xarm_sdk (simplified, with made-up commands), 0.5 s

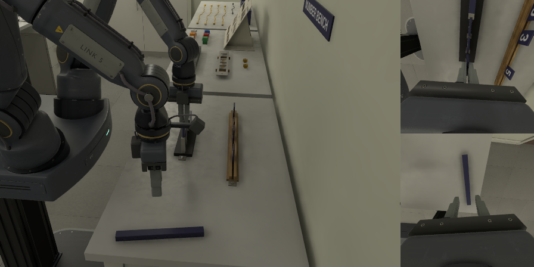R 408 -279 158, 0 0 -100, 18 -98 0, 38. L 417 92 114, 0 0 -100, 100 0 0, 4. Base. Camera 547 -859 628, -7 86 -50, 100 9 2
right.set_servo_cartesian([407.7, -279.3, 157.9, -179.8, -0.2, 10.3])
right.set_gripper_position(294)
left.set_servo_cartesian([417.1, 91.9, 113.8, -179.8, -0.1, 90.1])
left.set_gripper_position(30)
base.move(0.0, 0.0, 0.0)

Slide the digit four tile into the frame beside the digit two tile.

right.set_servo_cartesian([407.5, -279.3, 157.9, -179.8, -0.2, 10.3])
left.set_servo_cartesian([417.0, 91.2, 108.3, -179.7, -0.1, 90.1])
left.set_gripper_position(0)
